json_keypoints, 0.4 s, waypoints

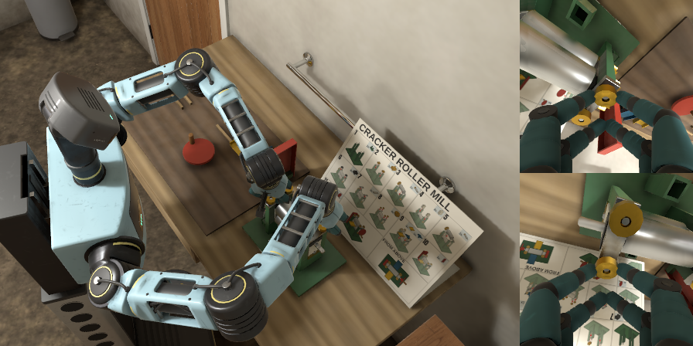R 563 -126 1016, 27 20 -94, -61 80 0, 20, tips 18 -18 130, 19 18 131, -19 6 127, -19 -6 127. L 455 -11 1015, 17 29 -94, -85 52 1, 20, tips 18 17 130, 19 -19 131, -19 -7 127, -19 5 127. Base. Camera 243 -688 2119, 15 55 -82, 96 -26 -1
{"right": {"points": [530.7, -150.4, 1129.0, 575.3, -141.7, 1016.2, 551.2, -110.1, 1016.1], "thumb": [18.3, -17.8, 129.8], "index": [18.6, 18.2, 131.3], "middle": [-18.6, 6.2, 127.5], "ring": [-18.6, -6.3, 126.9]}, "left": {"points": [434.2, -46.1, 1128.2, 437.7, -0.9, 1015.3, 471.8, -21.8, 1015.1], "thumb": [18.2, 17.2, 130.0], "index": [18.6, -19.0, 130.6], "middle": [-18.6, -7.2, 127.2], "ring": [-18.6, 5.4, 126.8]}, "base": [0.0, 0.0, 0.000]}

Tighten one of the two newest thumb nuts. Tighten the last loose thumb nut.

{"right": {"points": [525.8, -135.6, 1129.1, 567.3, -147.8, 1016.4, 566.7, -122.6, 1016.3], "thumb": [18.4, -8.8, 127.8], "index": [18.1, 0.5, 124.5], "middle": [-18.6, 1.6, 125.6], "ring": [-18.6, -1.2, 124.3]}, "left": {"points": [424.4, -35.1, 1128.5, 457.0, -7.7, 1015.5, 466.6, -31.4, 1015.5], "thumb": [18.2, 8.5, 127.1], "index": [18.6, -3.6, 124.7], "middle": [-18.6, -2.8, 125.0], "ring": [-18.6, 0.3, 124.1]}, "base": [-0.1, 0.0, 0.000]}
